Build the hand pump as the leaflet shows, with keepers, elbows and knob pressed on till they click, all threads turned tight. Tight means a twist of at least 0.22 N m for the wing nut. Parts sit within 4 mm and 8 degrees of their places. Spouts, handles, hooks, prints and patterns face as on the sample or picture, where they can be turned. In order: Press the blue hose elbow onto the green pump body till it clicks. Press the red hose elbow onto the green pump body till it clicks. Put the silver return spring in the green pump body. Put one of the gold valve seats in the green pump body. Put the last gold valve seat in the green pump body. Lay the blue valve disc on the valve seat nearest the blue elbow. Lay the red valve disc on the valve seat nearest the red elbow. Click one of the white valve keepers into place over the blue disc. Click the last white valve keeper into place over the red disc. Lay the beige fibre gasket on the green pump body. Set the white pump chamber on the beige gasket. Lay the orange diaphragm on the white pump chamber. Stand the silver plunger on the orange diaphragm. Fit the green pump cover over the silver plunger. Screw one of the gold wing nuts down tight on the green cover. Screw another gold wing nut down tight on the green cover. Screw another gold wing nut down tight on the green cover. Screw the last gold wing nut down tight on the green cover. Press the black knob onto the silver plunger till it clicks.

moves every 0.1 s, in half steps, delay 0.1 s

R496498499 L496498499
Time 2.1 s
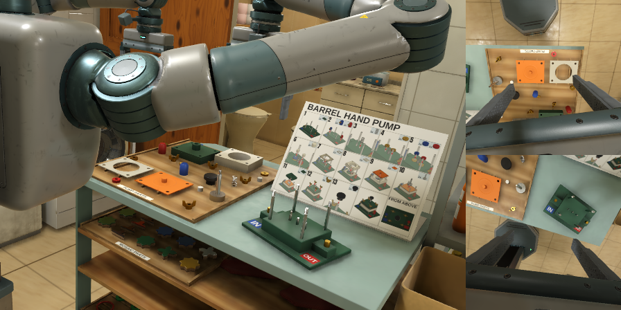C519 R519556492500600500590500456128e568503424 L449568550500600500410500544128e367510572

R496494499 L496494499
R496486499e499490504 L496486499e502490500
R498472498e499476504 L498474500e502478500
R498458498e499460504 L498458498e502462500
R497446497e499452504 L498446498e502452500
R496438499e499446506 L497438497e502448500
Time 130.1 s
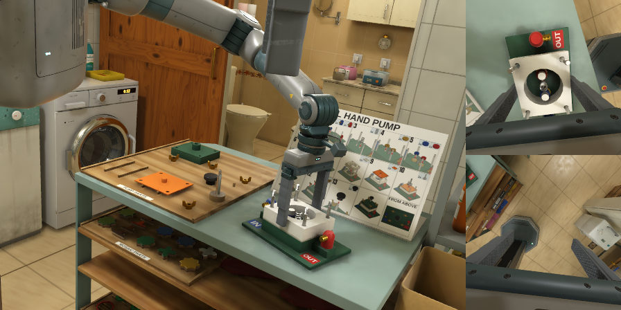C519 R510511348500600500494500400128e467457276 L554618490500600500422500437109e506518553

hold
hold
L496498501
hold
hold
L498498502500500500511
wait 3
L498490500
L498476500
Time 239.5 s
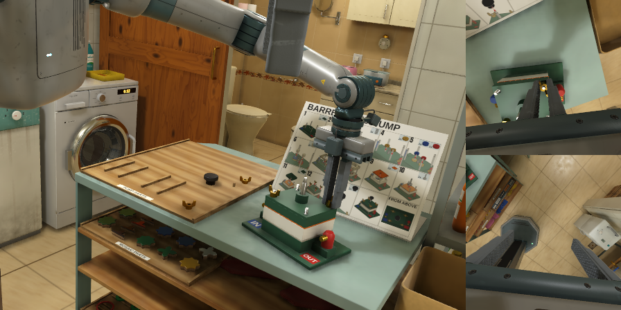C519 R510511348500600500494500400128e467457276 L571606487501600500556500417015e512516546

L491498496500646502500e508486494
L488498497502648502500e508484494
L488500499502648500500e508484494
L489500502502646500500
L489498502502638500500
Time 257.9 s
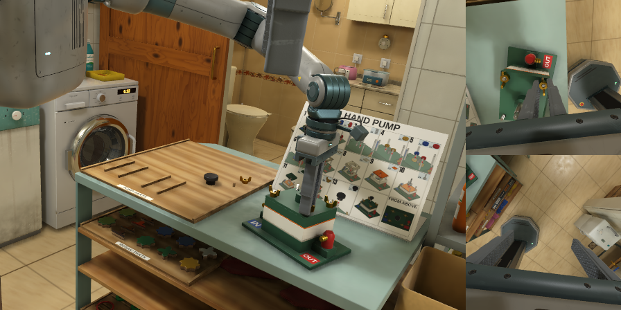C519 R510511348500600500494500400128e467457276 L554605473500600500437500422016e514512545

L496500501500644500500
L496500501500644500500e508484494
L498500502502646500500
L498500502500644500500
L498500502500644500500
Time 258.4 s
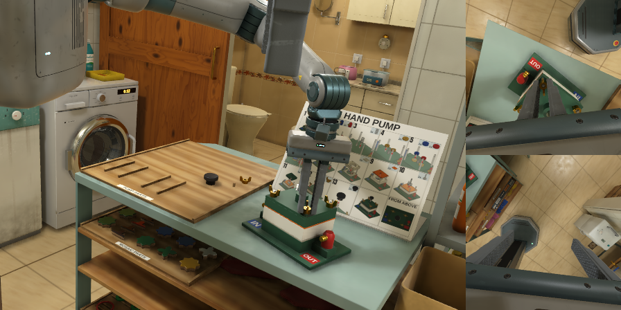C519 R510511348500600500494500400128e467457276 L554605473500600500401500517016e515508544

L498500502500644500500e508482492
L498500502500644500500
L498500502500644500500
L498500502500644500500
L498500502500644498500
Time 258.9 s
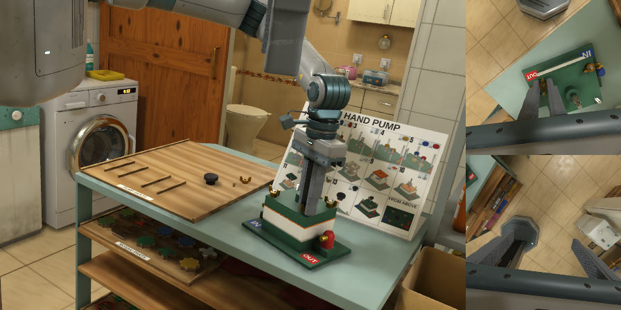C519 R510511348500600500494500400128e467457276 L554605473500600500466500594016e516505543

L498500502500644498500e508486490
L498500502500644500500
L498500502500634500500
L498500502500612500500
L498500502500578500500
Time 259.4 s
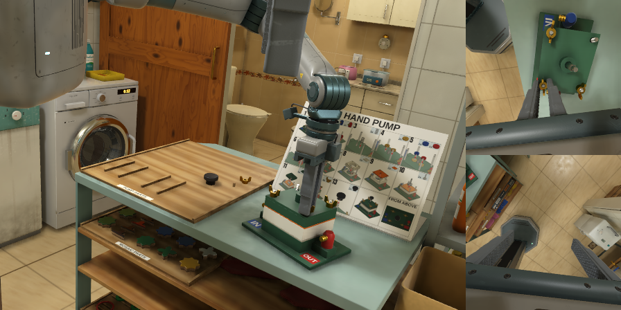C519 R510511348500600500494500400128e467457276 L554605473500600500565500576016e517502542

L496500501500544500500
hold
hold
hold
L496498501500500500528
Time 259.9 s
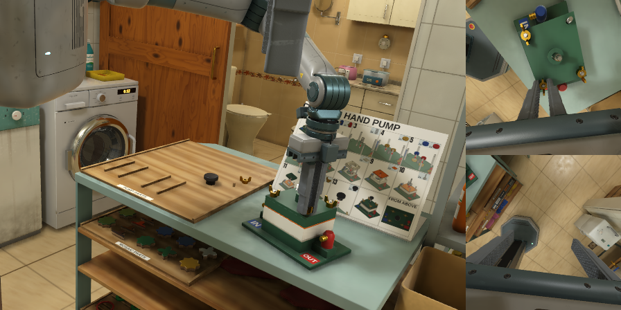C519 R510511348500600500494500400128e467457276 L554605473500600500587500549016e517501542

L496498501500492500500
L498498502500452500500
L500498500500406500500e503504495
L500498500500372500500
L500498500500360498500
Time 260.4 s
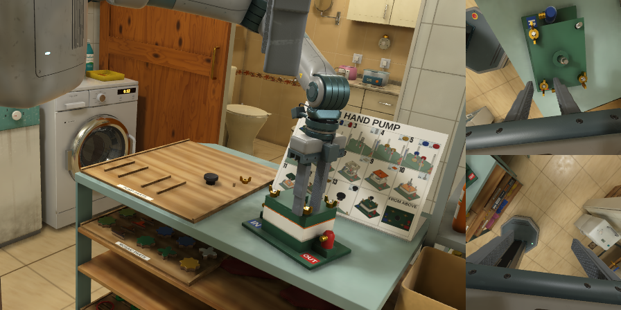C519 R510511348500600500494500400128e467457276 L553605474500600500574500567044e517502542

L498498502500358500500
L498498502500356500500
L498498502500356500500
L498498500500356500500e498514500
L498498502500356500500
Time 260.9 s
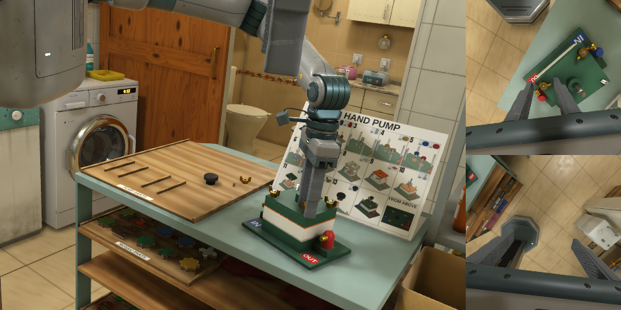C519 R510511348500600500494500400128e467457276 L553605473500600500480500598044e516505543

L498498502498356498500
L498500502500356498500
L498498502500356498500e498514500
L498498502500356500500
L498498500498356500500
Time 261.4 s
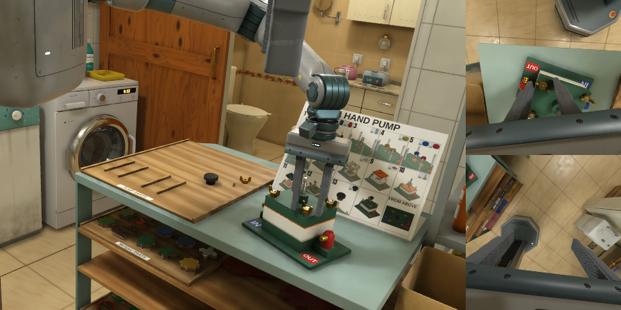C519 R510511348500600500494500400128e467457276 L553605474500600501405500530044e515508544

L498500500498356500500
L498498502498356500500
L498498502500356500500e496518501
L498498502500356500500
L498500502500356500500
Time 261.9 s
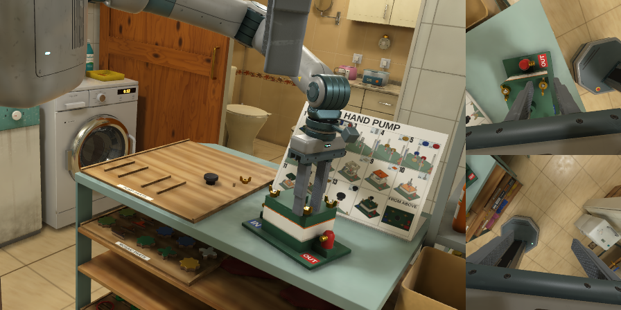C519 R510511348500600500494500400128e467457276 L553605474500600500427500432044e514512545

L498500500500356498500e496518499
L498498500500356498500
L496498499500356500500
L496498499500356500500
L498498502500356500500e497520497
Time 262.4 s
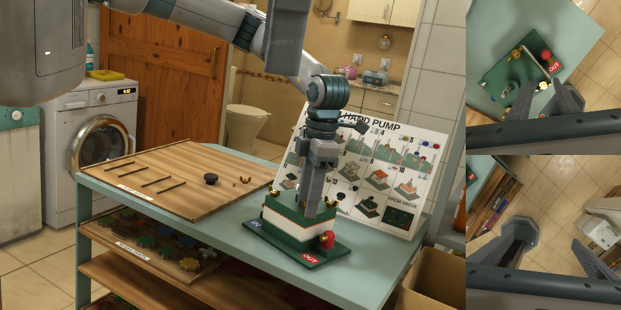C519 R510511348500600500494500400128e467457276 L553605473500600500524500403044e512516545

L498498502500356500500
L500498500500356500500
L498498500500358500500e497518497
L498500502500374500500
L498498502500396498500
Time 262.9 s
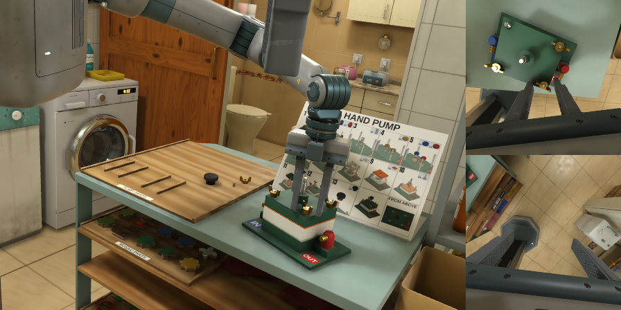C519 R510511348500600500494500400128e467457276 L553605473500600500596500473044e511520545

L498500502500432498500
L498498502500464500460
L498498500500488500460
L498498500500498500461
hold
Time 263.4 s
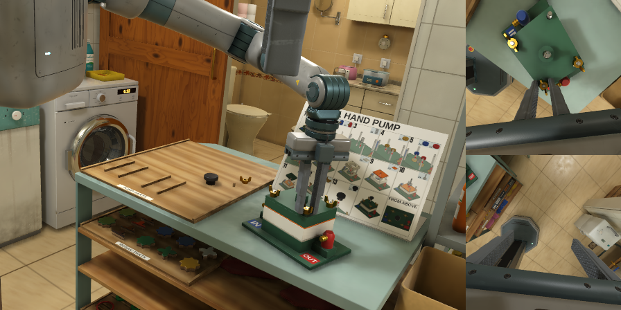C519 R510511348500600500494500400128e467457276 L554605474500600500597500523016e510522546

L496498499500502500500
L496498499500534500500
L496500499500580500500
L496500499500620500500
L496500499500638500500e509478498
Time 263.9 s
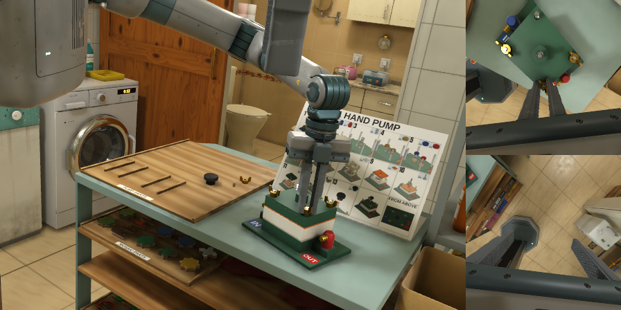C519 R510511348500600500494500400128e467457276 L554605474500600500600500497016e511521545

L496500501500644500500
L496500501500646500500
L496500501500646500500
L496500501502646500500e509478496
L496500501502646500500
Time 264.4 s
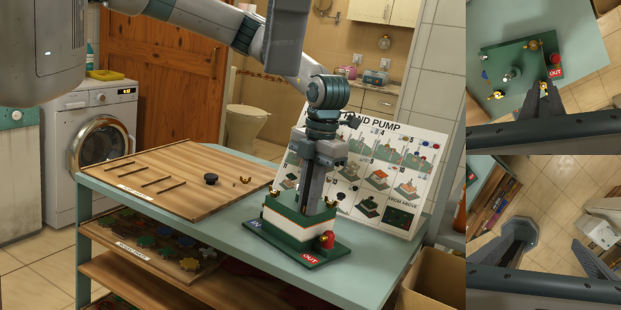C519 R510511348500600500494500400128e467457276 L554605473501600500548500412015e512517545

L496500501502646500500
L496500501500644502500
L496500501500644500500e510480492
L496500501502644500500
L496500501502644500500
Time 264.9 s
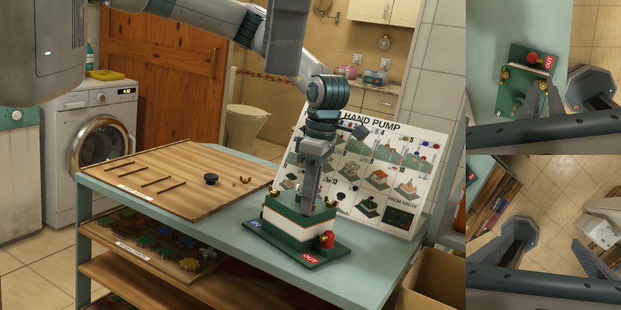C519 R510511348500600500494500400128e467457276 L554605473501600500446500416015e513513545

L496500501502644500500
L496500501502644500500
L496500501502644500500e510482490
L496500501502644500500
L498500502502644500500
